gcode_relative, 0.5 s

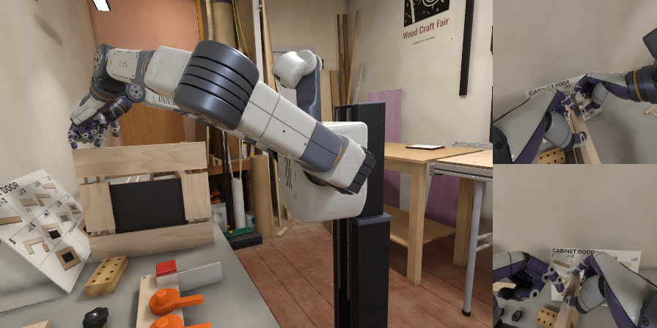R 689 -37 352, 1 61 -79, 100 -1 0, 27, tips 15 18 124, 15 76 125, 6 43 74, -10 40 66, -21 39 60. L 635 -15 374, -1 -62 -79, -100 1 1, 31, tips 15 -15 124, 15 -79 126, 7 -43 74, -10 -40 66, -21 -40 59. Base. Camera 359 720 386, -15 -97 -18, -98 16 -8

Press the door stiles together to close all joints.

T1 G91 G1 X0.5 Y0.1 Z-7.0 A0.0 B0.0 C0.0 S26.8
T2 G91 G1 X20.2 Y-12.5 Z-28.0 A0.0 B0.0 C0.0 S26.3
T2 M100 (thumb) 0.6 -0.8 0.6
T2 M100 (index) 0.5 1.2 -0.4
T2 M100 (middle) 0.0 0.0 1.1
T2 M100 (ring) 0.0 0.1 0.8
T2 M100 (little) -0.4 1.0 1.4
